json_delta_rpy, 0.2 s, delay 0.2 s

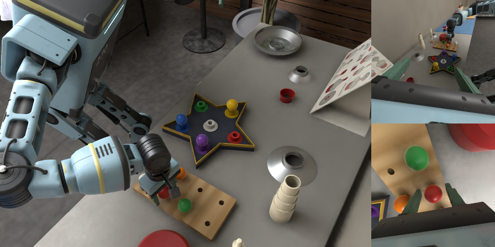R 400 -418 43, 1 -1 -100, -53 -85 1, 60. L 541 197 329, 8 -93 -35, -95 4 -32, 110. Base. Camera 603 -795 838, -19 62 -76, 98 20 -8

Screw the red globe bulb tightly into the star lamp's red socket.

{"right": {"position": {"x": -0.3, "y": 0.2, "z": -0.3}, "grip": 0.30}}
